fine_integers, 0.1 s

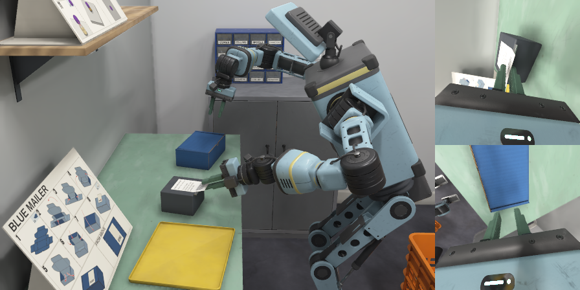R 557 -84 171, 24 -3 -97, 97 -7 24, 30. L 501 401 90, 92 -11 -37, -37 4 -93, 9. Base. Camera 246 1690 751, 16 -91 -37, -99 -17 0
55667,-8369,17070,21529,20032,2297,2957,50050,40075,8975,-14092,15829,-10766,889,0,0,0

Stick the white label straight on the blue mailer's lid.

55668,-8369,17059,21532,20034,2295,2957,50038,40080,8996,-14097,15819,-10736,5,9,3,1
